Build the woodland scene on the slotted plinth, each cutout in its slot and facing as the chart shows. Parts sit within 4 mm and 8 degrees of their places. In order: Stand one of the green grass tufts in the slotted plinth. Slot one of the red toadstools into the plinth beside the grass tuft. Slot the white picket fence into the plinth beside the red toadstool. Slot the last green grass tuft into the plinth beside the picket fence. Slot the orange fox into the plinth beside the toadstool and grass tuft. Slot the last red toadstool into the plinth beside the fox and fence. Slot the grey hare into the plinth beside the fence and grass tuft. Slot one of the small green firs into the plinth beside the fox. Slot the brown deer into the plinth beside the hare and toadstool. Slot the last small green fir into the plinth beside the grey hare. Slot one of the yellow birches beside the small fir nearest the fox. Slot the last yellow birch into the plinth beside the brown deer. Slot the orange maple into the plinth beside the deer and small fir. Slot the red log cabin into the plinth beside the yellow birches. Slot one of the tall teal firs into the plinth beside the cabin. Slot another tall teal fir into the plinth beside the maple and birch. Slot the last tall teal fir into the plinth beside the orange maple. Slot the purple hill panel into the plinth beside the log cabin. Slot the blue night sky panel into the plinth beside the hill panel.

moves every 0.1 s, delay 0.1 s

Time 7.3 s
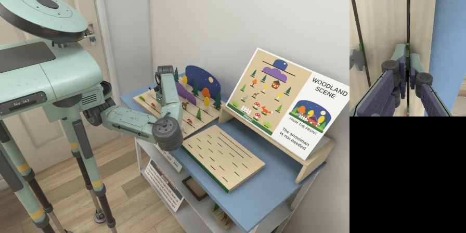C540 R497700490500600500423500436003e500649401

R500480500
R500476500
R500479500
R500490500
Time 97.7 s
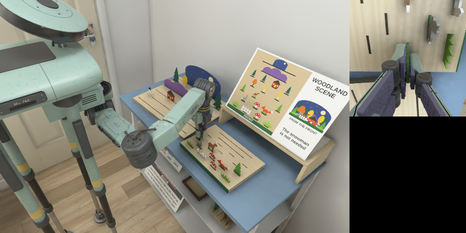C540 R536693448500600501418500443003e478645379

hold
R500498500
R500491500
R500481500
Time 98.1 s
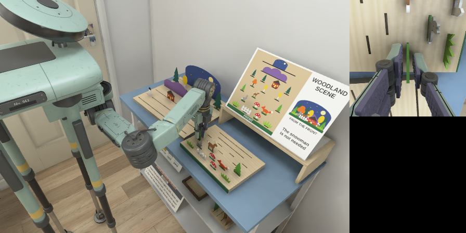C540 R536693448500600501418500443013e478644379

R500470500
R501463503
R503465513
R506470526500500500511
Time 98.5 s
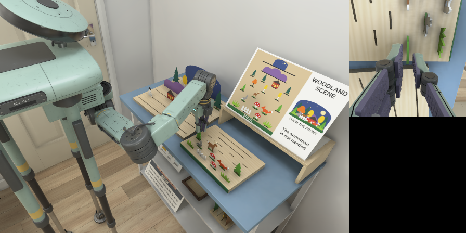C540 R536680449500600501418500443013e479637382

R510476538499499500500
R512482545499498500500
R513487550500497500500
R513491551500497500500
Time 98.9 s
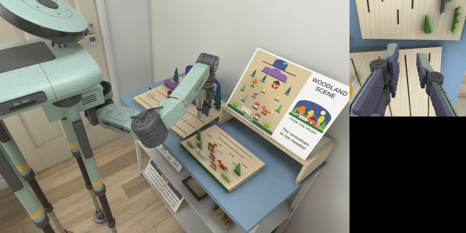C540 R540672463500600500419500441024e488632392

R513494551500497500500
R513496551501497499500
R512500549501497499500
R512504546
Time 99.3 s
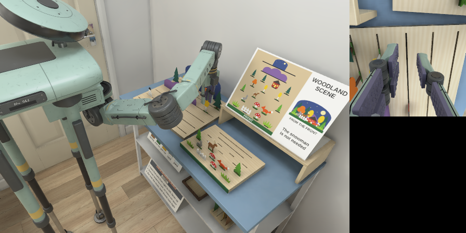C540 R545669484499600500422499438024e500629409

R510509539500498499500
R508512530
R505512517
R502511507501500500500
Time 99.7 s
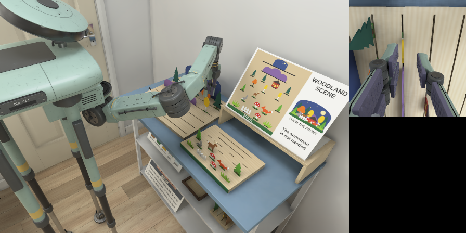C540 R550672501500600500424500436024e507630425

R501507502
hold
hold
hold
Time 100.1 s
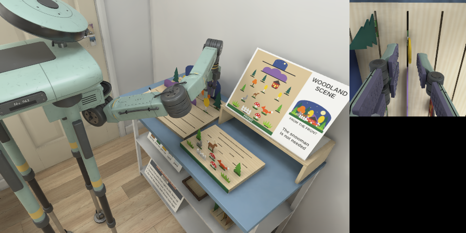C540 R551674502500600500423500436024e508631425

R499509499
R498518499
R498526500
R500527500
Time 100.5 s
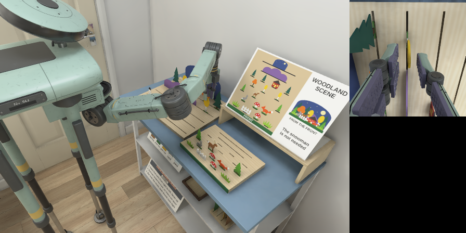C540 R550679502500600500423500436024e508633424

R501522501
R501513500
R500505501
R500501500
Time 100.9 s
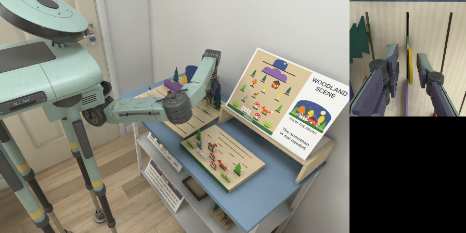C540 R550687502500600500423500436024e509637423

R500500500
R500500500500500499476
R500500500
R500500500500500500500
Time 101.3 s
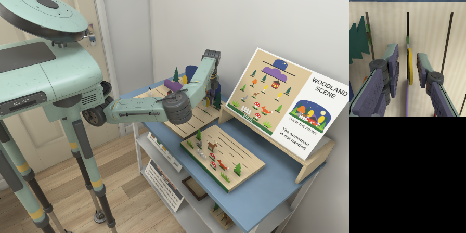C540 R550687503500600500423501436022e509637423

hold
hold
hold
hold
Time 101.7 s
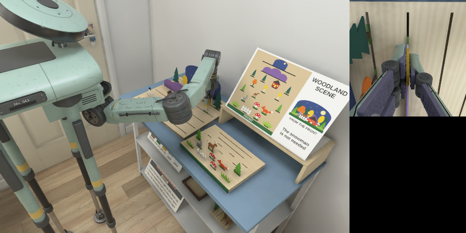C540 R550687503500600500423500436002e509637423

hold
R500498500
R500491500
R500483500
R500477500
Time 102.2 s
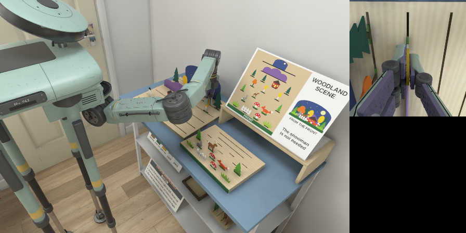C540 R550686502500600500423500436002e509636423

R500476500
R500484500
hold
hold
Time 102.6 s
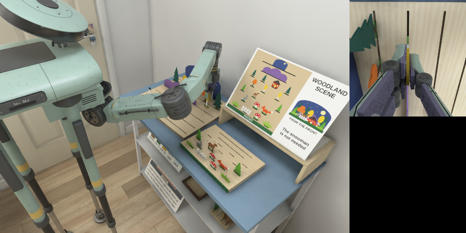C540 R550677502500600500423500436002e508632424

hold
hold
R502493493
R504487483
R508484468500501500500
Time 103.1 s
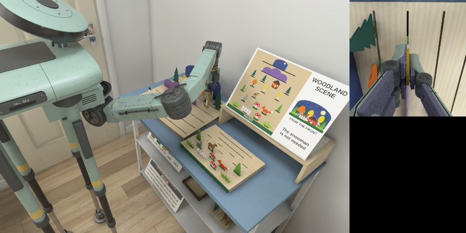C540 R550677502500600500424500436002e508632424

R511487456
R513490447500501500500
R513493446500502500500
R514496444
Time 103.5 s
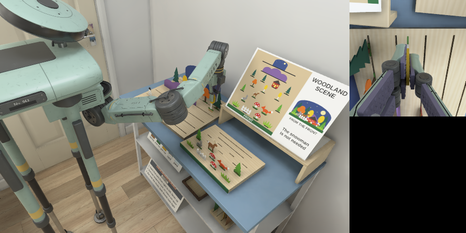C540 R554671485500600501423501436002e503631413

R514498443499502500500
R513500444499502500500
R514501443499502500500
R514502443500502501500
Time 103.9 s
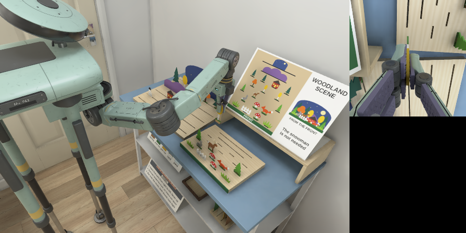C540 R560670458500600500421501439002e494633399

R514503445500502500500
R513504445499502500500
R513506445499502500500
R514508445
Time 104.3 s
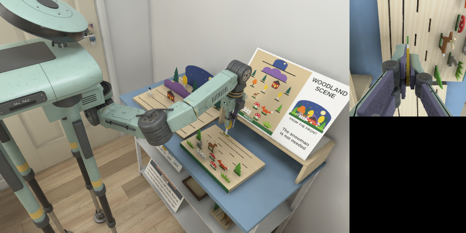C540 R565671438500600501419500441002e490635393

R513511448500502500500
R511513456
R509515466
R506515479499500499500
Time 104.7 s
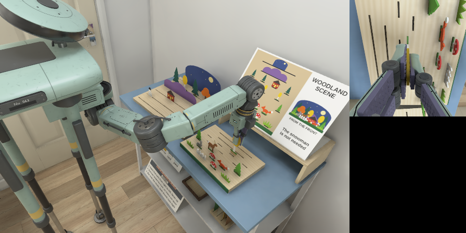C540 R570676414499600501418500443002e487639388

R502513492
R500507498
hold
hold
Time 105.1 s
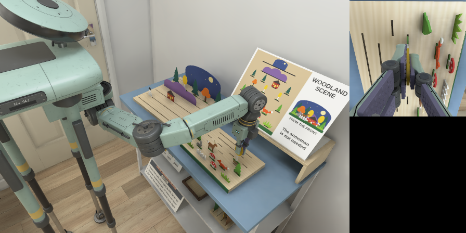C540 R571680410500600500418500443002e486640387

R500504500
R500507500
R500508500
R500506500
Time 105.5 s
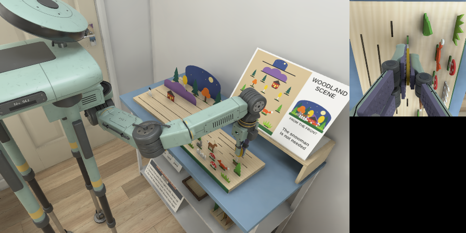C540 R571682410500600500418500443002e486641387

hold
hold
hold
R500504500
R500507501
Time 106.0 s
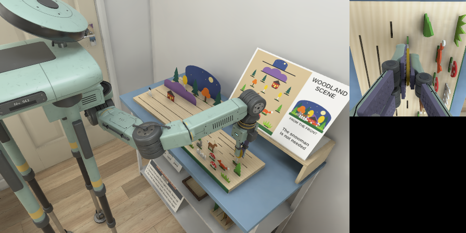C540 R571683410500600500418500443002e486642386

R500507500
R500504500500500500510
hold
R500501500500500500503
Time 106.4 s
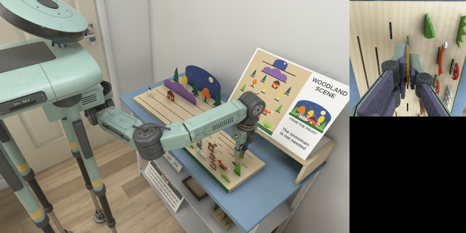C540 R571685411500600500418500443006e486643386

R500500500
R500498500
R500490500500500500503
R500480500
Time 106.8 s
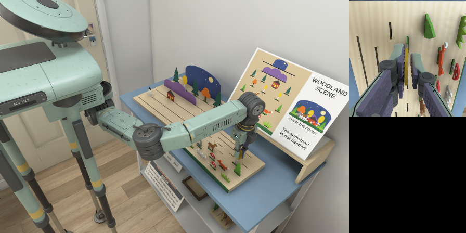C540 R571685411500600500418500443007e486643386

R500470501
R499465504
R495468516
R490475530
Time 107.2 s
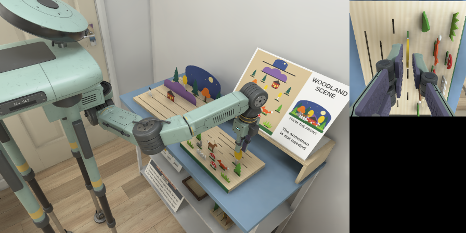C540 R570673412500600500418500443012e487636389

R486481542
R484483548500499500512
R483485551
R483487552
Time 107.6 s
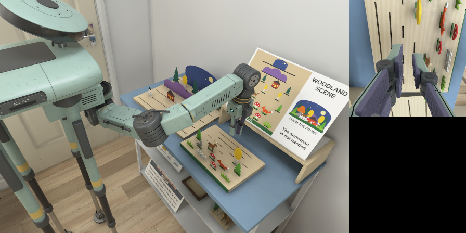C540 R566665427501600500418500443012e487632391

R483490552500499501500e506488514
R483492552
R483494552
R483495552501499500500
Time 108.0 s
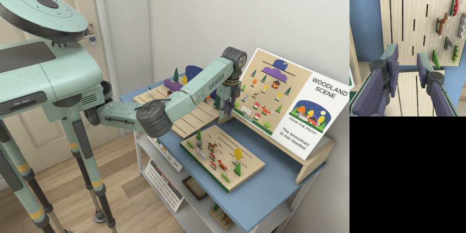C540 R558660452500600499419500441024e491626399

R482496553501498500500
R482497552
R482499554
R482500554500499500500
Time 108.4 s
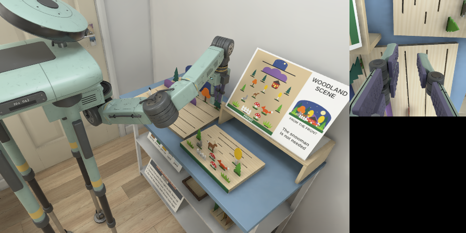C540 R552659471500600500420500440024e495624406

R483501553500498500500
R483500553
R483501552501499500500
R482503553501499500500
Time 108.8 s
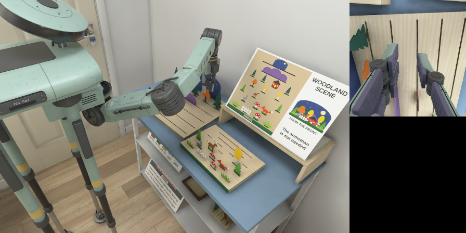C540 R544659496500600499421500439024e503622422

R482505554
R482505554501499500500
R483506552501498500500
R483508551
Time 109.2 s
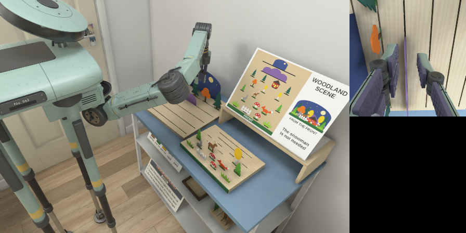C540 R537661519500600500422500437024e507621438

R482511553
R483512551500499500500
R484514549
R484516548
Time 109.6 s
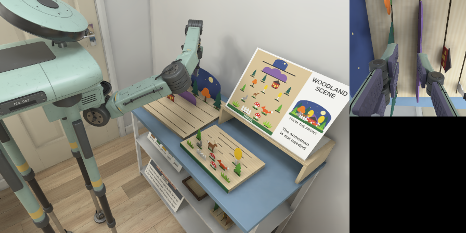C540 R531665538500600500423499436024e509622453

R486516541
R489515532
R494513519
R498511510
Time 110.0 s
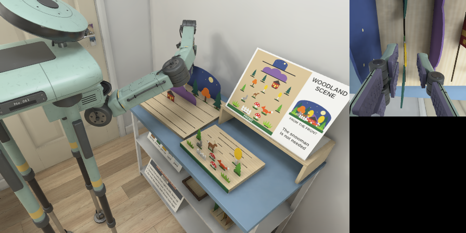C540 R526671555500600499423499436024e509626468

R499506504
hold
hold
hold
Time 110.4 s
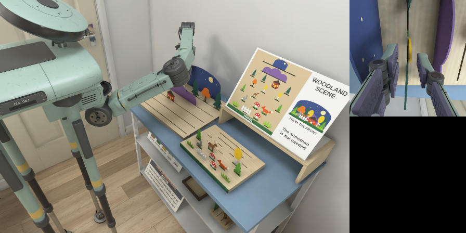C540 R525674558500600500423500436024e509627470

hold
R499509499
R499519499501499500500e503504495
R500527500
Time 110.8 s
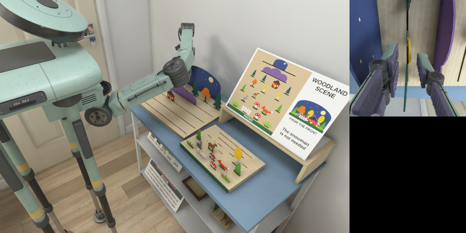C540 R525676558500600500423500436024e509628470

R500527500
R500521501
R501514500
hold
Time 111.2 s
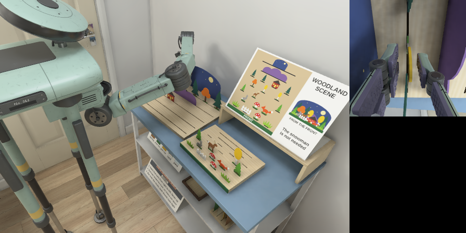C540 R525687558500600501424500435024e511632468

R500502500
hold
R500500500500500500476
R500500500
hold
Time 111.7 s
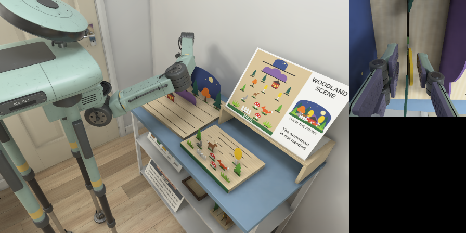C540 R525687558500600501424500435019e511632468

hold
hold
hold
hold
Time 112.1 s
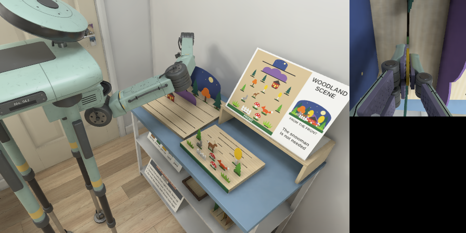C540 R525687558500600501424500435002e511632468

hold
R500495500
R500487500
R500479500
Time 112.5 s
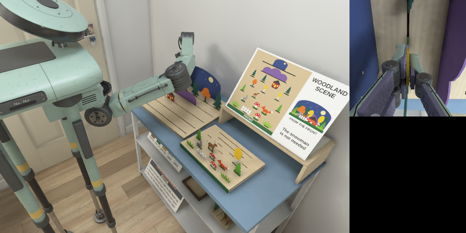C540 R525685558500600501424500435002e511631468

R500476500
R500480500
R500490500
hold
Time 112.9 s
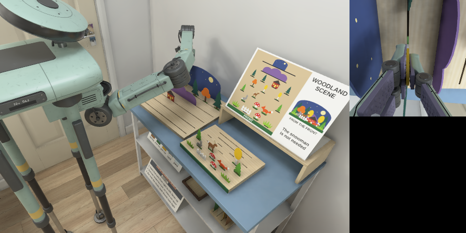C540 R525677558500600501424501435002e509628469

hold
R500500500
R500495498
R501486495
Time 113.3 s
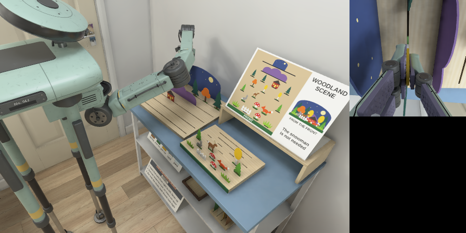C540 R525677558500600501424500435002e509627469

R505479484
R509475470
R512476458499501500500
R514479451
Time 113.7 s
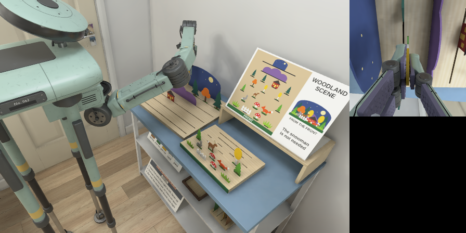C540 R527669549500600501424501435002e509624463

R515485448
R515490447500501501500
R515492446
R515494445499501500500
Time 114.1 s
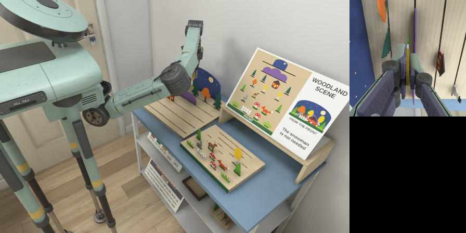C540 R534662524500600501423501437002e507621440

R515497446499502500500
R516499445
R516500444
R516501445499501501500
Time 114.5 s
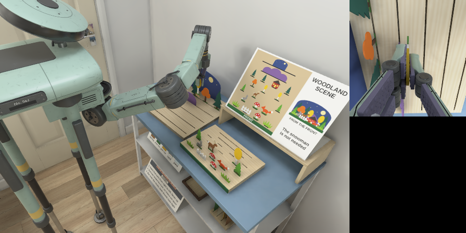C540 R539661504501600501422501438002e504622426

R515503447499502500500
R515504447500502500500
R515505445e483506465
R516506445499501501500
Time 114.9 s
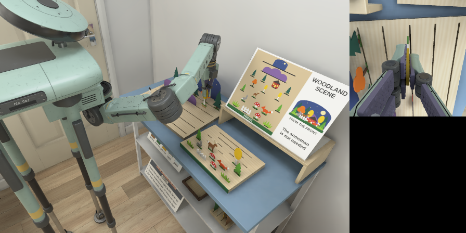C540 R545663479500600501420501440002e496625406

R515507446499502500500
R515510446
R515512446
R515514447499501500500
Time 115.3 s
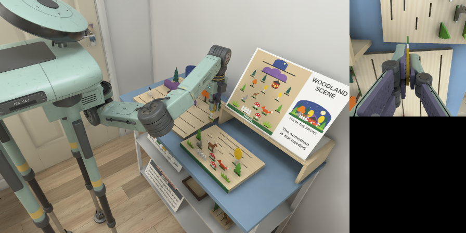C540 R551666456500600501419501441002e489630394

R515516449
R514518450500501500500
R513519456500501500500
R511520463
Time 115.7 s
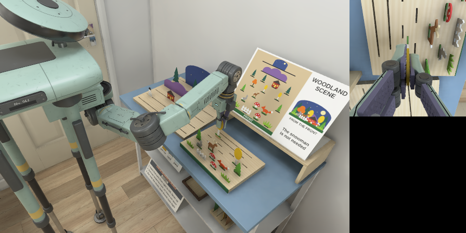C540 R557674436500600501418500442002e484636387

R507518476
R503515488
R501510496
hold
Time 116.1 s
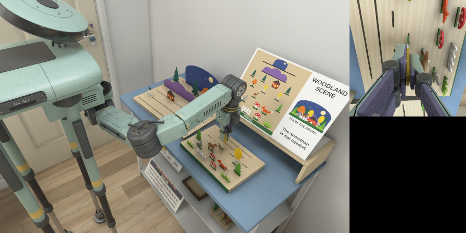C540 R558680429500600500418500443002e482639384

hold
R500500500
hold
R500502500
R499505499
R499507499
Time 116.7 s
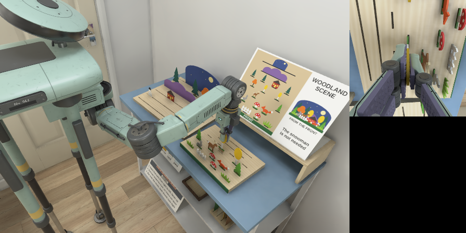C540 R558681429500600500418500443002e482639384

R499506500
R500504500
R500502500
hold
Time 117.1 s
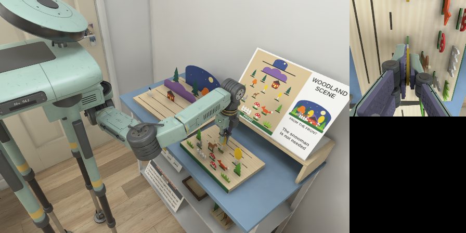C540 R558683429500600500418500443002e482641383

hold
R500504500
R500507500
R500507500
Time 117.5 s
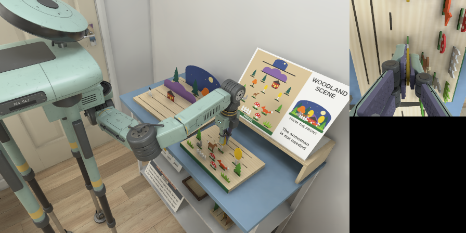C540 R558684429500600500418500443002e482641383

R500503500500500500510
R500501500
R500500500500500500504
hold
